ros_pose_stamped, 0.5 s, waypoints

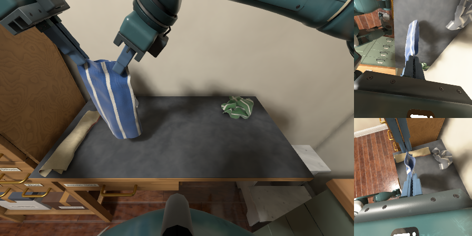R 420 124 1164, 15 65 -74, 99 -11 10, 3. L 426 207 1180, 8 -38 -92, 100 0 9, 3. Base. Head 0 42. Camera 113 0 1290, 74 0 -67, 0 -100 0
right_pose: {position: {x: 0.4200, y: 0.1237, z: 1.1636}, orientation: {x: -0.684, y: -0.636, z: -0.296, w: 0.200}}
right_gripper: {position: 0.0030}
left_pose: {position: {x: 0.4258, y: 0.2070, z: 1.1803}, orientation: {x: 0.698, y: 0.689, z: -0.106, w: 0.166}}
left_gripper: {position: 0.0027}
base: {forward: 0.0000, left: 0.0000, turn_left: 0.000}
head: {pan: 0.001, tilt: 0.735}

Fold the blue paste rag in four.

right_pose: {position: {x: 0.4106, y: 0.1562, z: 1.1620}, orientation: {x: -0.672, y: -0.678, z: -0.210, w: 0.213}}
right_gripper: {position: 0.0048}
left_pose: {position: {x: 0.4101, y: 0.2452, z: 1.1679}, orientation: {x: 0.695, y: 0.695, z: -0.131, w: 0.130}}
left_gripper: {position: 0.0038}
